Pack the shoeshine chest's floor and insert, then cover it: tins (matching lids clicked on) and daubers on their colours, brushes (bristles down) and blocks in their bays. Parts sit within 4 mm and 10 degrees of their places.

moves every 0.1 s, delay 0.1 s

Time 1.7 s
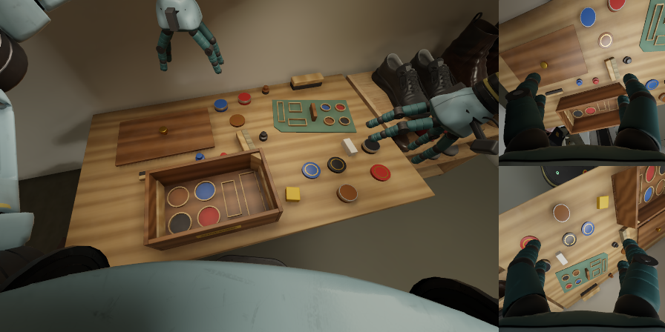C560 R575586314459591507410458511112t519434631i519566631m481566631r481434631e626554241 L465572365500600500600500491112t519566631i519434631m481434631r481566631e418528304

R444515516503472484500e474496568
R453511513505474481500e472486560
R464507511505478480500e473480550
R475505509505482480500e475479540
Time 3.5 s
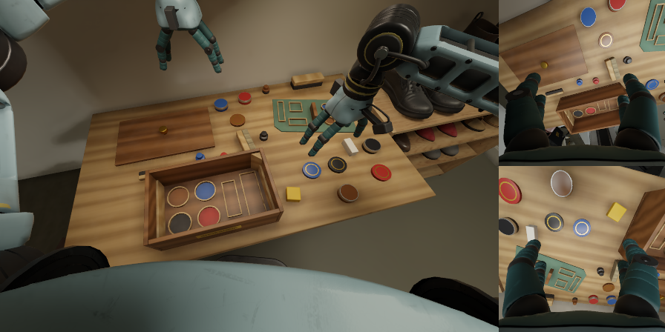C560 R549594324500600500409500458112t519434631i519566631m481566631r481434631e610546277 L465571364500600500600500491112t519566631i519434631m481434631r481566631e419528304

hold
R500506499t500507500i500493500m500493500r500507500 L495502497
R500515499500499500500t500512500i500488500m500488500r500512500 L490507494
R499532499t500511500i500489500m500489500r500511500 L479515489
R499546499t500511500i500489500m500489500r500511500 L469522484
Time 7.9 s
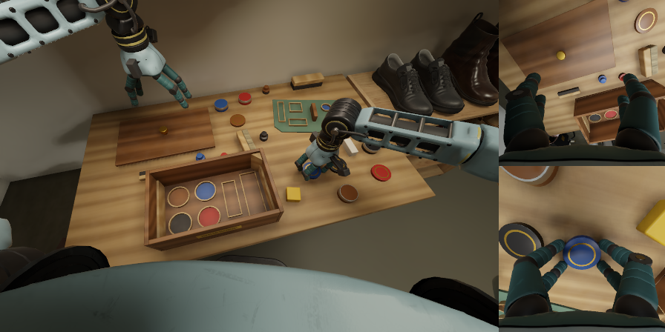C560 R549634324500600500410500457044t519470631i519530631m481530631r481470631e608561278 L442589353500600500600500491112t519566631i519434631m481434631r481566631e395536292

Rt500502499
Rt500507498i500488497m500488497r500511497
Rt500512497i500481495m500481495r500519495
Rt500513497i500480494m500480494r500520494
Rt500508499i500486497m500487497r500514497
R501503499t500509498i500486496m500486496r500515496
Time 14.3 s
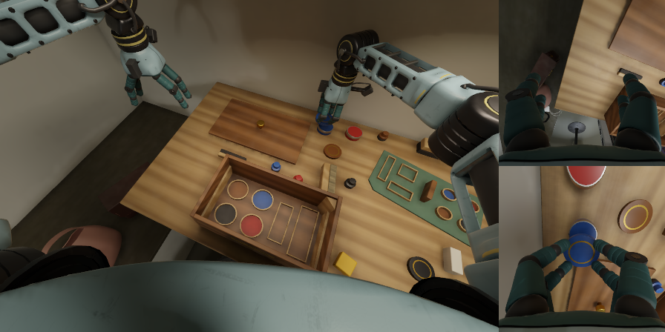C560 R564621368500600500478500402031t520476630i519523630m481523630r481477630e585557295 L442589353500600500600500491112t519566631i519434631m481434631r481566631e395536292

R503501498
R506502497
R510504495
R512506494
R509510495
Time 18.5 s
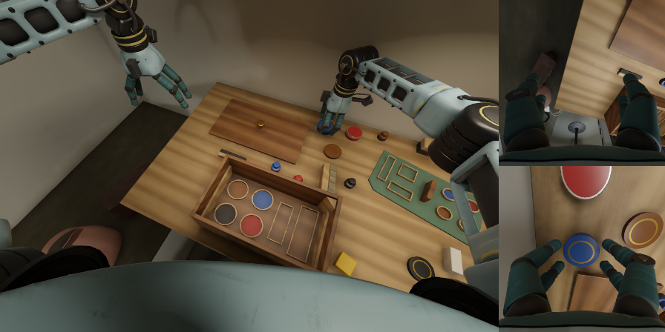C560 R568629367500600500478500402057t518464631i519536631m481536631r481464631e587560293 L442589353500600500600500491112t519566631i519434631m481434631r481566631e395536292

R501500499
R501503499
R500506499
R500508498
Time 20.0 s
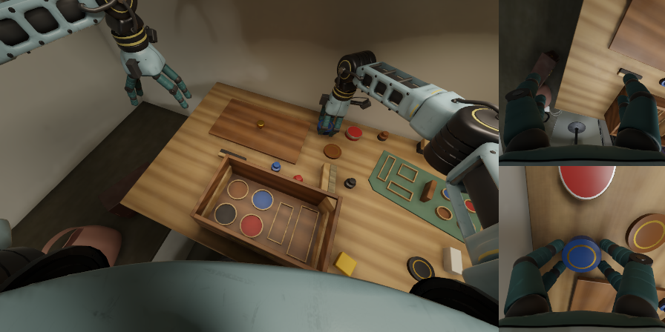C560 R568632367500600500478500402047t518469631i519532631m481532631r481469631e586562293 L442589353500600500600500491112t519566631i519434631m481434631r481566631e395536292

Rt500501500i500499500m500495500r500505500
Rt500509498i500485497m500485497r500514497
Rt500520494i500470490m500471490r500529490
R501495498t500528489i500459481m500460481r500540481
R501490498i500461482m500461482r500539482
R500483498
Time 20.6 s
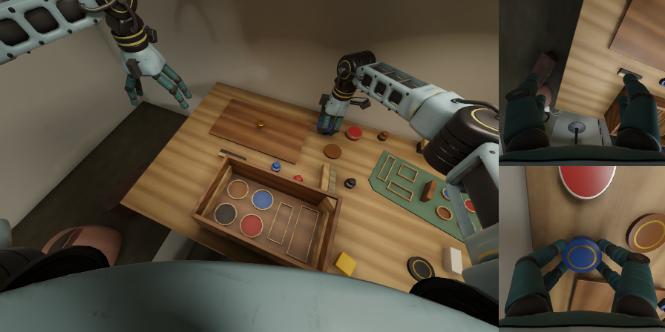C560 R568632367500600500478500402040t519473630i519528631m481528631r481472631e587561293 L442589353500600500600500491112t519566631i519434631m481434631r481566631e395536292

R500479499t499525491
R500483499
hold
R500497498
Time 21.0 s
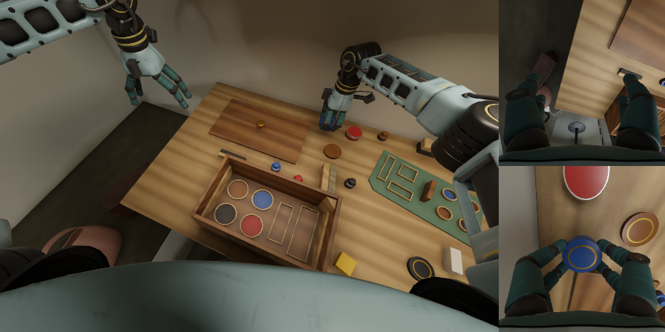C560 R568626367500600500478500402040t519473630i519529631m481528631r481473631e588559293 L442589353500600500600500491112t519566631i519434631m481434631r481566631e395536292

hold
hold
R500493498
R498488496500498500500
R493482490500496500500
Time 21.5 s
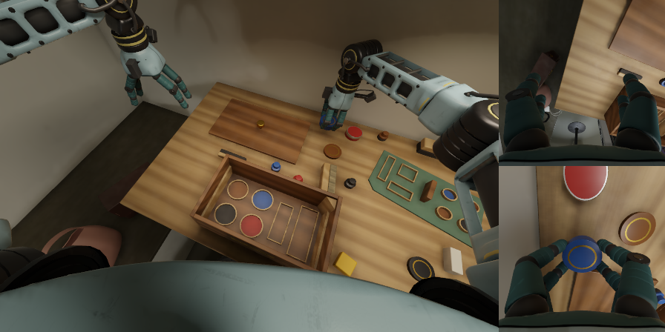C560 R568625367500600500478500402040t519473630i519529631m481528631r481473631e589558293 L442589353500600500600500491112t519566631i519434631m481434631r481566631e395536292

R486479482500492500500
R477478472500487500500
R469478463500482500500
R463480456500478500500
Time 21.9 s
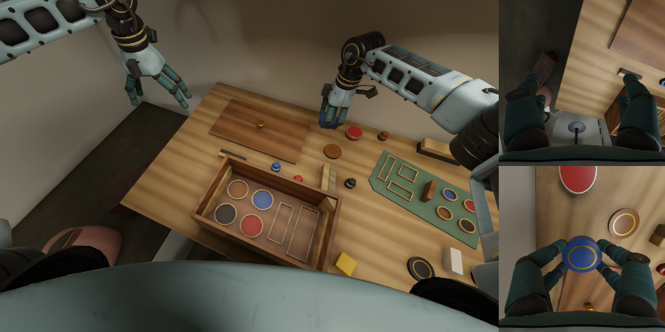C560 R562618360500600501489501401040t519473630i519529631m481528631r481473631e595555290 L442589353500600500600500491112t519566631i519434631m481434631r481566631e395536292

R460482452499474500500
R459483450499471500500
R458484449498468500500e505490497
R458484449498467500500e502491499
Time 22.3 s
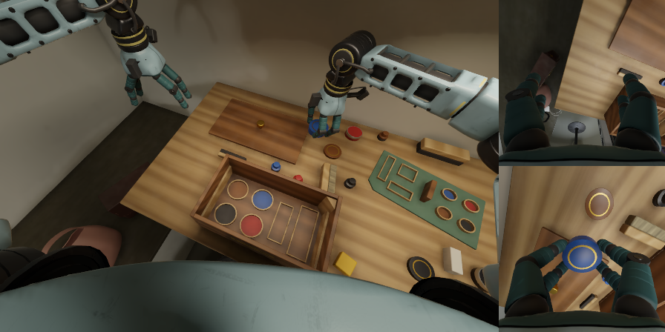C560 R549612345501600501520501402040t519473630i519529631m481528631r481473631e600552287 L442589353500600500600500491112t519566631i519434631m481434631r481566631e395536292

R457485449498466500500
R457485450498467500500
R457484450499467500500
R458484450499468500500t499524492m501461482r501538483
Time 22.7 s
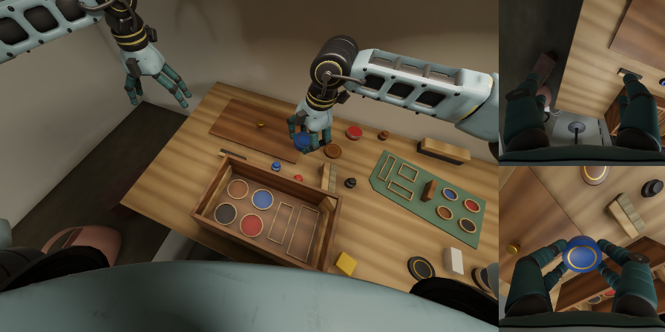C560 R535607330501600500552500415039t519473630i519529631m481528631r481473631e599550287 L442589353500600500600500491112t519566631i519434631m481434631r481566631e395536292

R458485450499469500500m501461482r501538483
R459488451498472501500m501461482r501538483
R461490454498476501500i501461481r501538482
R466494460499481500500
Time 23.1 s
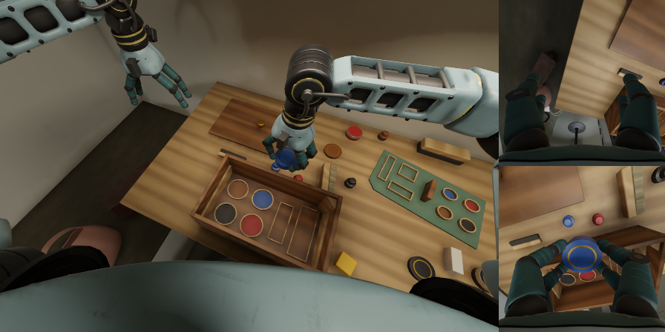C560 R521602313502600501580499440040t519473630i519529631m481528631r481473631e593548291 L442589353500600500600500491112t519566631i519434631m481434631r481566631e395536292

R472499466499486500500
R480506475499490500500
R487512483499494501500
R494514491
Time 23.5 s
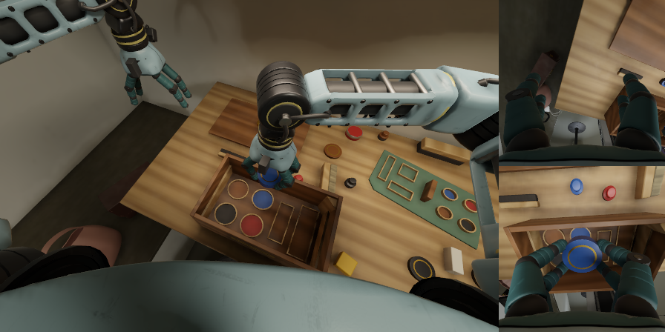C560 R510602300502600500590498457039t519473630i519528631m481528631r481473631e585548296 L442589353500600500600500491112t519566631i519434631m481434631r481566631e395536292

R498512496
R500507498
R501503499
hold
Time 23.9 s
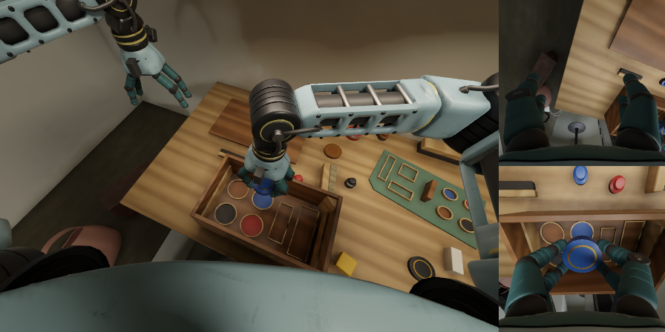C560 R508606299501600499591499458039t519473630i519528631m481528631r481473631e584550296 L442589353500600500600500491112t519566631i519434631m481434631r481566631e395536292

R501500499
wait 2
Ri501461482m501461482r501538483
Ri501461482m501461482r501538483
R501499499i501461482m501461482r501538483
Ri501461482m501461482r501538483
Ri501461482m501461482r501538483
Ri501461482m501461482r501538483
Ri501461482m501461482r501538483
Ri501461482m501461482r501538483
R501500499i501461481m501461481r501538482
R502502500500499500500i501461481m501461481r501538482
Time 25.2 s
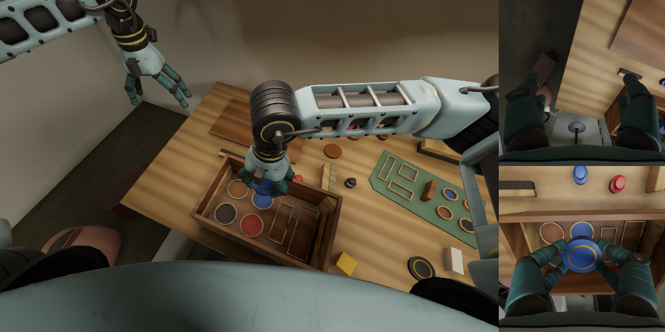C560 R509606299501600499591499458039t519473630i519528631m481528631r481473631e584550296 L442589353500600500600500491112t519566631i519434631m481434631r481566631e395536292

R502505500500499499500i501461481m501461481r501538482
R502513500i501461481m501461481r501538482
R501522499i501461481m501461481r501538482
R501530499i501461481m501461481r502538482
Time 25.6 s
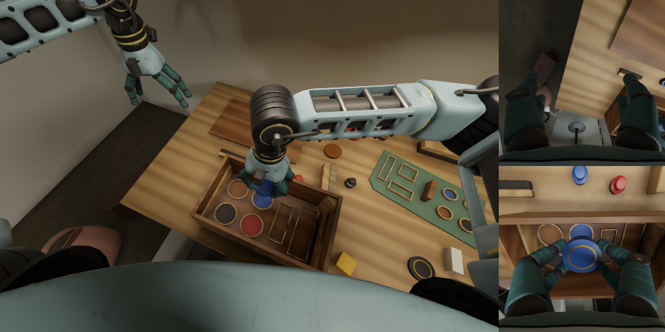C560 R509609299502600499591498459040t519473630i519528631m481528631r481473631e584551296 L442589353500600500600500491112t519566631i519434631m481434631r481566631e395536292

R501536498i502461481m502461481r502538482
R501537499i502461481m502461481r502538482
R501537499i502461481m502461481r502538482
R501530499i502461481m502461481r502538482
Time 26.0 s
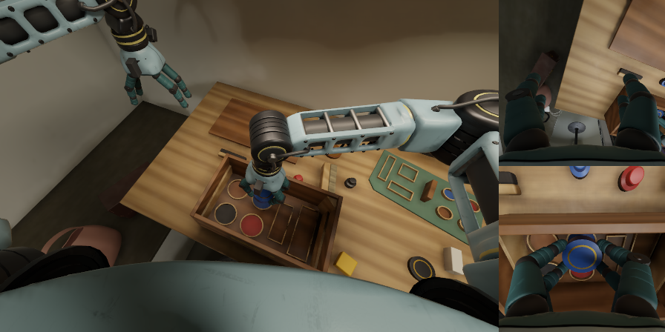C560 R509623299502600499591498459040t519473630i519528631m481528631r481473631e583558295 L442589353500600500600500491112t519566631i519434631m481434631r481566631e395536292

R501523499i502461481m502461481r502538482
R501516499i502461481m502461481r502538482
R501511499i502461481m502461481r502538482
R501507499i502461481m502461481r502538482
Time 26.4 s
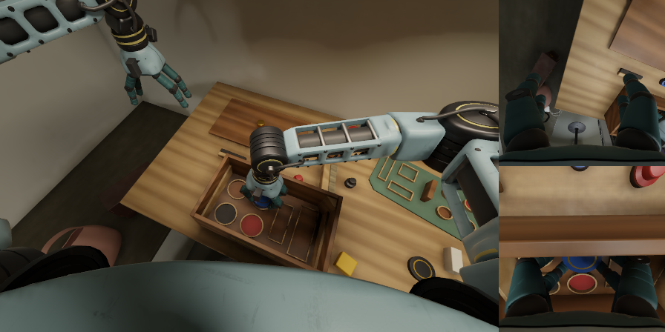C560 R509630299502600499591498459039t519473630i519528631m481528631r481472631e583561295 L442589353500600500600500491112t519566631i519434631m481434631r481566631e395536292

Ri502461481m502461481r502538482
Ri502461481m502461481r502538482
Ri502461481m502461481r502538482
Rt499524492i502461481m502461481r502538482
Ri502461481m502461481r502538482
Ri502461481m502461481r502538482
Ri502461481m502461481r502538482
Ri502461481m502461481r502538482
Ri502461481m502461481r502538482
Ri502461481m502461481r502538482
Rt499518495i502469488m502469488r502530489
R501500499t500506499i501489498m501489498r501511498
Rt500499500i500501500m500501500r500499500
Rt500497500i500503500m500503500r500497500
R501499499t500496500i500504500m500505500r500495500
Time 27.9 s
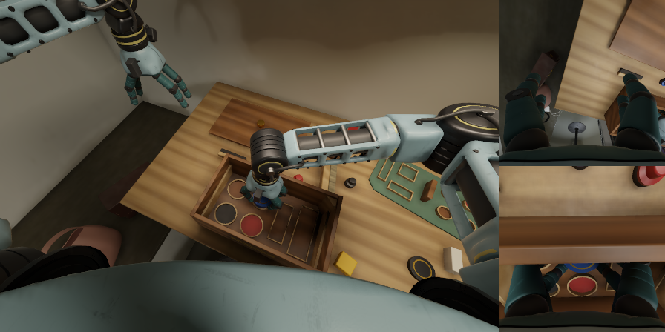C560 R509630300502600499591498459042t519471630i519530631m481529631r481471631e583562295 L442589353500600500600500491112t519566631i519434631m481434631r481566631e395536292

R501494499t500493500i500506500m500506500r500493500
R501485499e500491501
R500471499t499497500i500503500r500497500e502482502
R500457499m500501500e502478502
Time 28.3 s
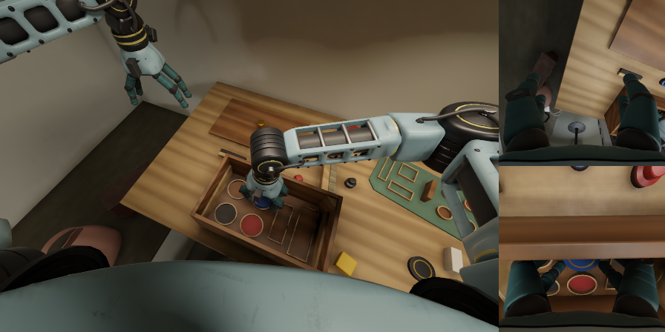C560 R509628299502600499591498459055t519464630i519536631m481535631r481464631e583559295 L442589353500600500600500491112t519566631i519434631m481434631r481566631e395536292

R500447499t500500501e502474502
R502443499e503473501
R507448500500501500500e507478498
R514457501500503500500e514481494
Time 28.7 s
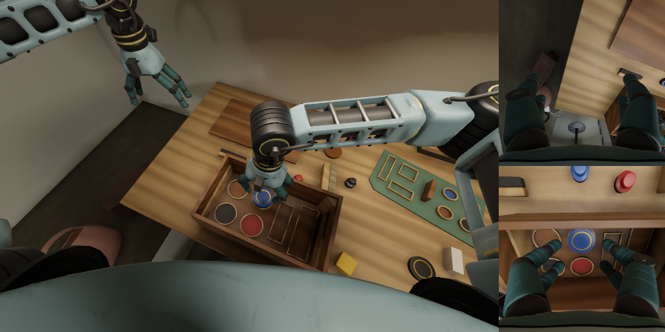C560 R509612299502600500591498459056t519464631i519536631m481536631r481464631e584552296 L442588353500600500600500491112t519566631i519434631m481434631r481566631e395536292

R531471504500505500500
R547482506500508500500
R560492508500510500500
R566500509500512500500
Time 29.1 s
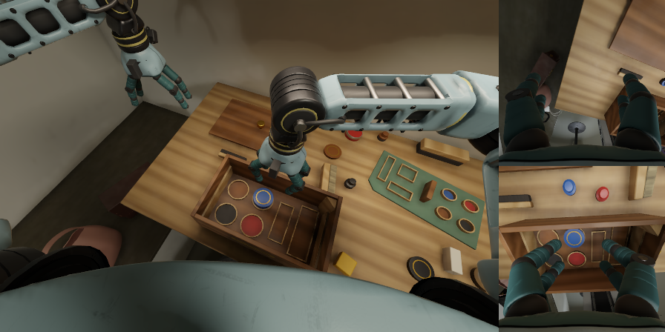C560 R520600301501600500588499453056t519464631i519536631m481536631r481464631e598547288 L442589353500600500600500491112t519566631i519434631m481434631r481566631e395537292

R568505510500514499500
R569508510500515499500
R569509509500516499500
R569510507500517499500
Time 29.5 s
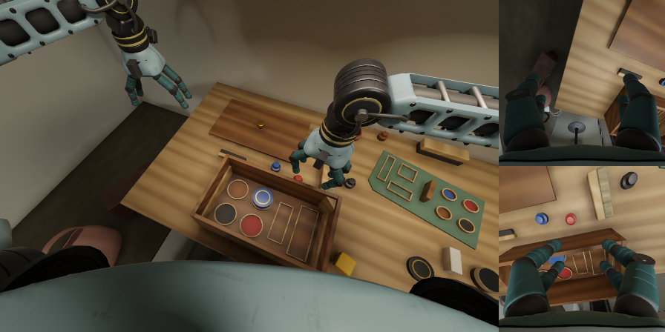C560 R540602304501600500581499441056t519464631i519536631m481536631r481464631e611549276 L442589353500600500600500491112t519566631i519434631m481434631r481566631e395537292

R569510504500518499500
R568510501501518499500
R565510496501518499500
R562510491500517499500
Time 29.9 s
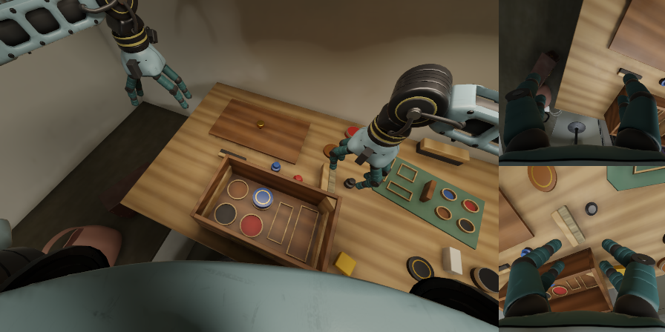C560 R567605306500600500565500424056t519464631i519536631m481536631r481464631e624551252 L442589353500600500600500491112t519566631i519434631m481434631r481566631e395537292

R559511485500517499500
R556511480500517499500
R552510474500517499500
R549510469500517500500
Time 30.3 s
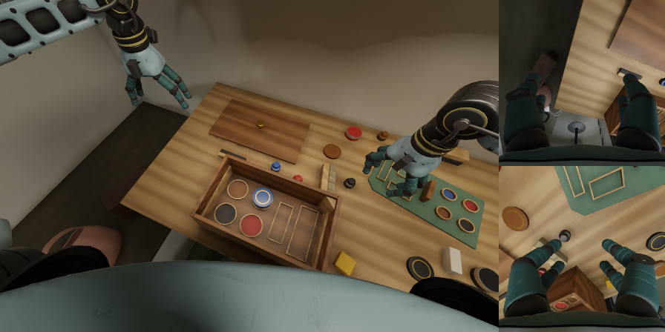C560 R585609302500600500550500413056t519464631i519536631m481536631r481464631e626550238 L442589354500600500600500491112t519566631i519434631m481434631r481566631e395537292

R545510461500517500500e496498442
R543510454500518499500e491499438
R539510448500518499500e484500434
R534510444500518500500e477495435
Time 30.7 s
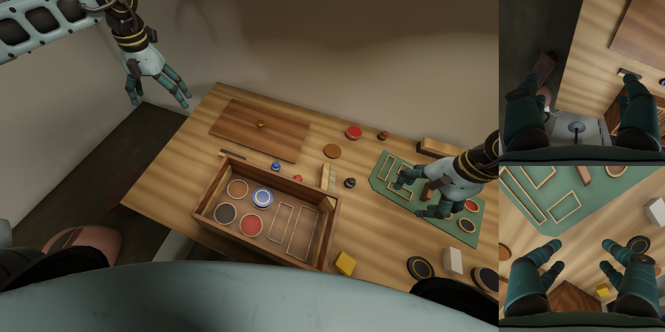C560 R603612288500600500528500404056t519464631i519536631m481536631r481464631e623549211 L442589354500600500600500491112t519566631i519434631m481434631r481566631e395536293

R529510440500518500500e470493435
R526509437499518500500e464491438
R523509436499517500500e459491443
R522509437499515500500e456490449
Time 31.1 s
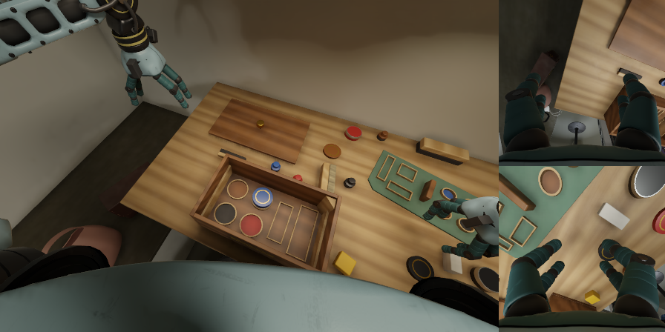C560 R614616267500600501506501400056t519464631i519536631m481536631r481464631e611546189 L442589354500600500600500491112t519566631i519434631m481434631r481566631e395537293

R518508447499512499500e461491460
R514506458500509499500e468494473
R510505468499507500500e478489483
R510505471499506500500e486459497
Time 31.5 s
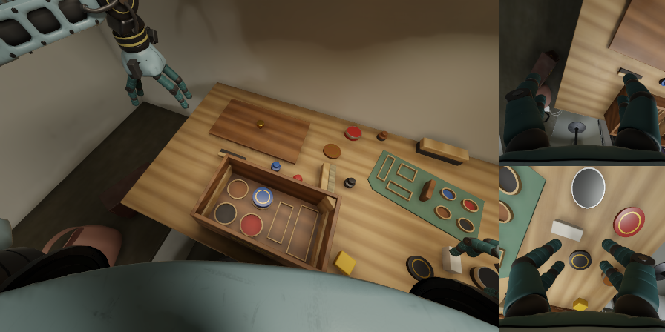C560 R620619250500600501492501400056t519464631i519536631m481536631r481464631e598544178 L442589354500600500600500491112t519566631i519434631m481434631r481566631e395537293

R509506471499505500500e495419521
R509507471500505500500e502393551
R508507473500505500500e505398574
R510507473500505500500e505427573
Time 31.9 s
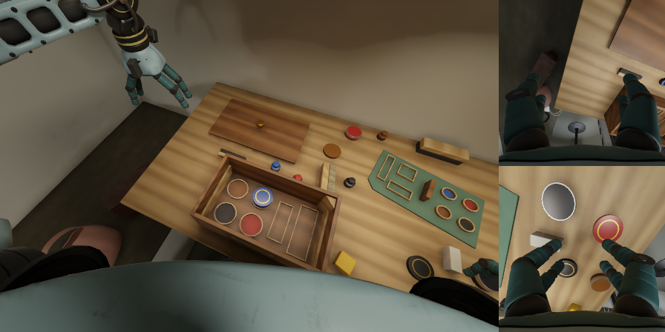C560 R623622240499600500486500401056t519464631i519536631m481536631r481464631e598513191 L442589354500600500600500491112t519566631i519434631m481434631r481566631e395537293

R511510474500505499500e506463550
R511515474500505499500e508490524
R508519478e512504510
R503519486500502500500
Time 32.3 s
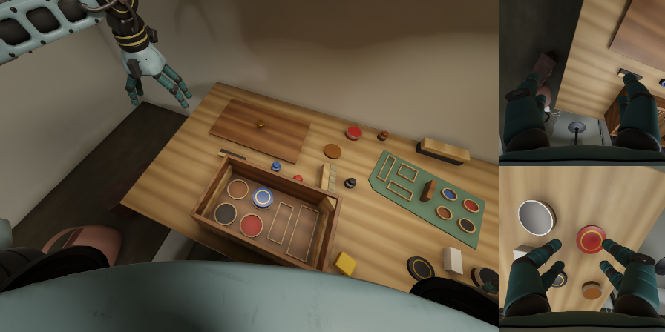C560 R626626231500600500480500402056t519464631i519536631m481536631r481464631e601505203 L442589354500600500600500491112t519566631i519434631m481434631r481566631e395537293

R501514494
hold
hold
R499500499
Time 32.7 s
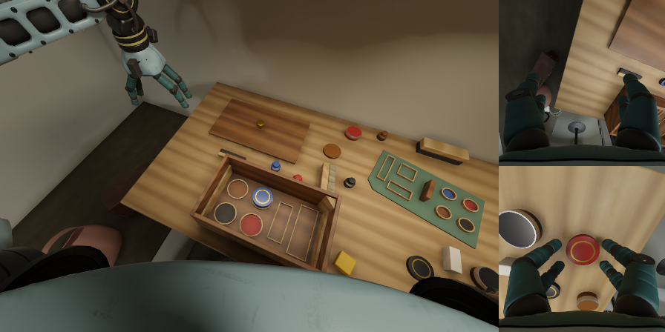C560 R627630229500600500479500402056t519464631i519536631m481536631r481464631e604507205 L442589354500600500600500491112t519566631i519434631m481434631r481566631e395537293

hold
hold
hold
hold
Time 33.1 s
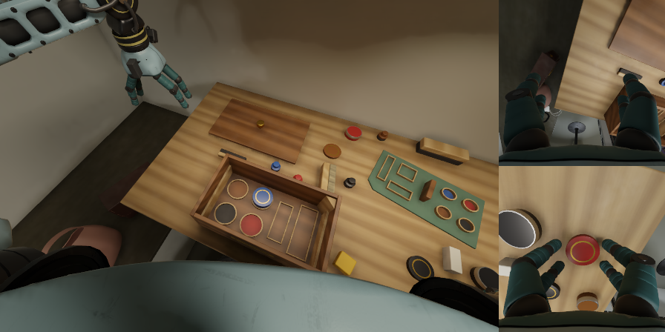C560 R627631229500600500479500402056t519464631i519536631m481536631r481464631e604507205 L442589354500600500600500491112t519566631i519434631m481434631r481566631e395537293

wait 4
R498501499
R496503498
R496506498501501500500
R498508499
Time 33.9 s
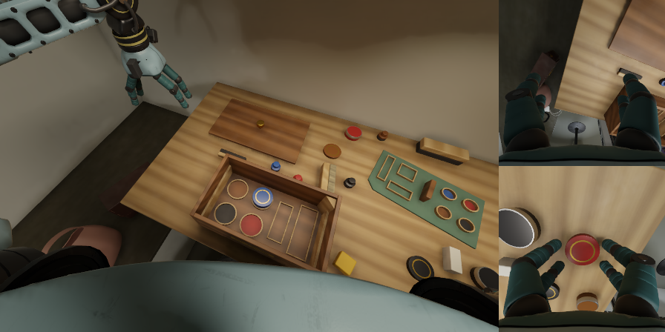C560 R626632229500600500478500402056t519464631i519536631m481536631r481464631e604507206 L442589354500600500600500491112t519566631i519434631m481434631r481566631e395537293

R499509499
R499508499
hold
hold
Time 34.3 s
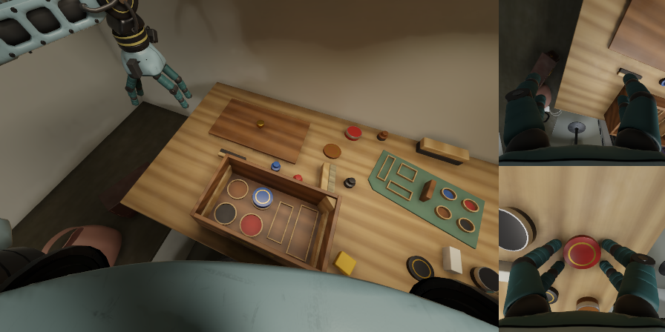C560 R626634229500600501478501403056t519464631i519536631m481536631r481464631e606508207 L442589354500600500600500491112t519566631i519434631m481434631r481566631e395537293

hold
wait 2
Re500503495
R500500499e497507484
Re494512473
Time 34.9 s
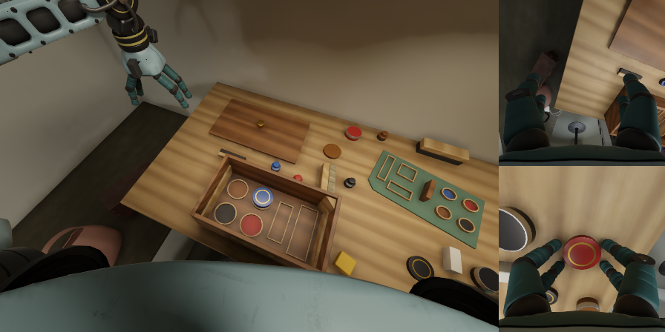C560 R626634228500600500478500402056t519464631i519536631m481536631r481464631e606509205 L442589354500600500600500491112t519566631i519434631m481434631r481566631e395537293

Re492518468
Re490520466
Rt500505499i500495500m500495500r500505500e490520468
R500499500t500505500
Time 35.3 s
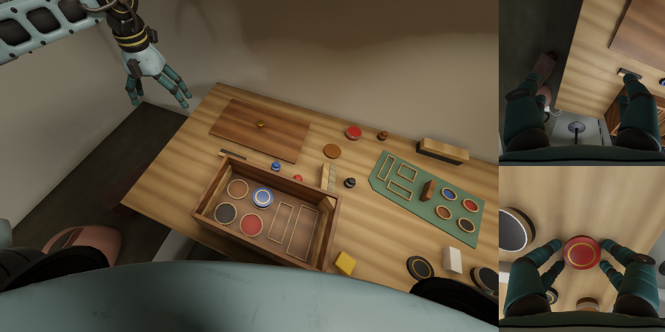C560 R626634229500600501478501402056t519464631i519536631m481536631r481464631e603515194 L442589354500600500600500491112t519566631i519434631m481434631r481566631e395537293

R500498500t500505500m500495500r500505500
Rt500505500i500495500m500495500r500505500
Rt500505500i500495500m500495500r500505500
R499499499t499500500i500495500m500499500r500505500
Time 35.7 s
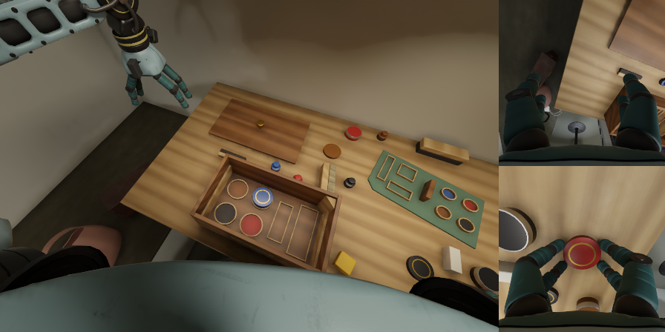C560 R626634229500600501478501402046t519470631i519531631m481531631r481469631e602516192 L442589354500600500600500491112t519566631i519434631m481434631r481566631e395537293

Rt500503499m500496499
Rt500508498i500489498m500488498r500511498
Rt500513497i500482495m500480495r500518495
Rt500513497i500480494m500480495r500520494
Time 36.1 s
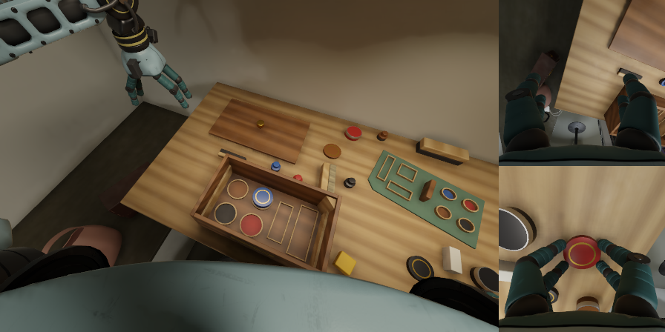C560 R626634229500600501478501402040t519473630i519529631m481528631r481472631e602516192 L442589354500600500600500491112t519566631i519434631m481434631r481566631e395537293

Rt500506499i500489497m500489497r500510497
Rt500507498i500488497m500489497r500511497
R500502499t499508498i500487497m500487497r500513497
R500499499t499509498i500486496m500486496r500514496
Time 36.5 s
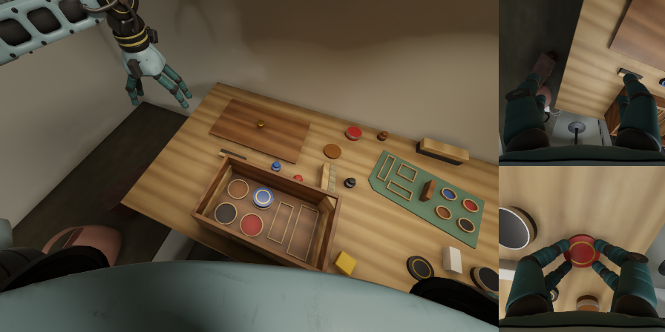C560 R626633229500600501478501402032t519476630i519524630m481524630r481477630e602516192 L442589354500600500600500491112t519566631i519434631m481434631r481566631e395537293

R500495501t499510498i500484496m500485496r500515496e496500497
R499487504t499511497i500483495m500484495r500517495e492496495
R497479511t499512497i500482495m500483495e490493496
R492475522e494492501
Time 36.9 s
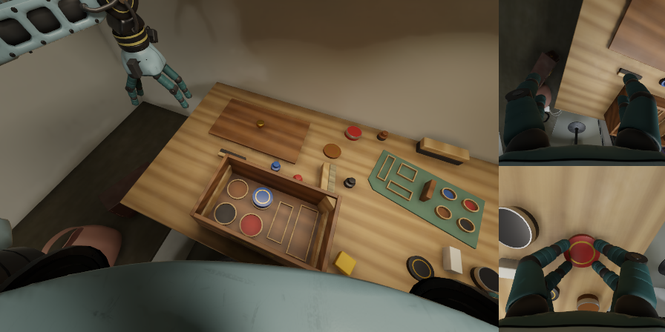C560 R625631230500600500478500403031t519476630i519524630m481523630r481477630e599514190 L442589354500600500600500491112t519566631i519434631m481434631r481566631e395536293

R488476534500501500500e501494506
R484481547e512499513
R481486556500502500500e521505519
R479491562e530512526
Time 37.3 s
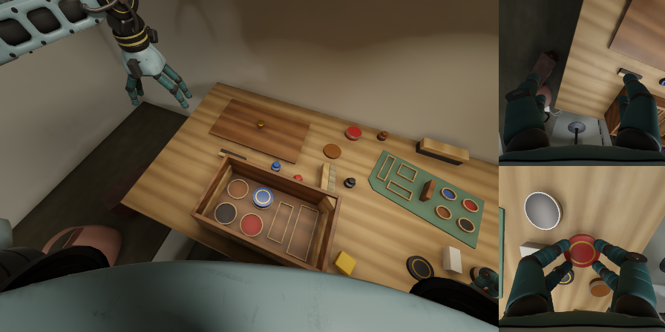C560 R622623242500600500477500403031t519477630i519524631m481524630r481477630e602513194 L442589354500600500600500491112t519566631i519434631m481434631r481566631e395537293

R477495564501503500500e534519530
R477497565501503500500
R478497565501503500500
R478497565501503500500
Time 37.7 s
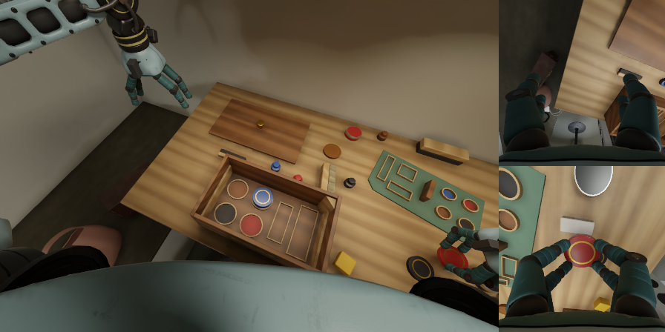C560 R615621262500600499474500403031t519477630i519524631m481524630r481477630e611518202 L442589354500600500600500491112t519566631i519434631m481434631r481566631e395537293

R478497565501503500500
R478497565501503500500
R478497565501503501500
R479497565501503500500
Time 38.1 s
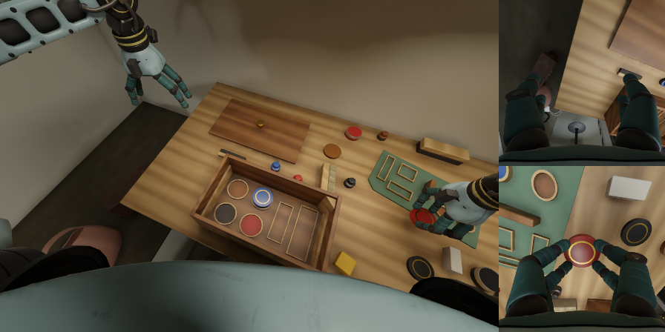C560 R607620288500600499471499404031t519477630i519524631m481524630r481477630e625537222 L442589354500600500600500491112t519566631i519434631m481434631r481566631e395536293

R479497566501503500500
R480497566501503500500
R480497566501503500500e488557562
R481497566501503499500
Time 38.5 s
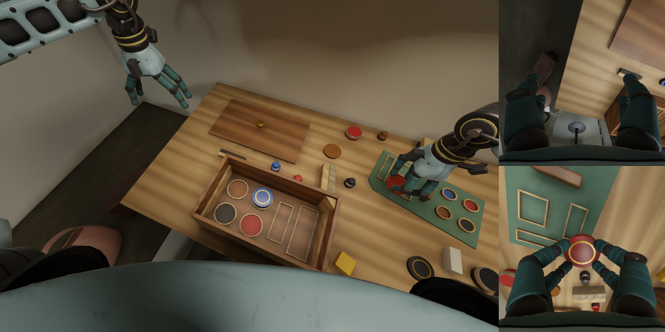C560 R600619311499600499467499406031t519477630i519524631m481524630r481477630e625560242 L442589354500600500600500491112t519566631i519434631m481434631r481566631e395537293

R481497566501503499500
R481497566
R482497566502502499500
R482498565
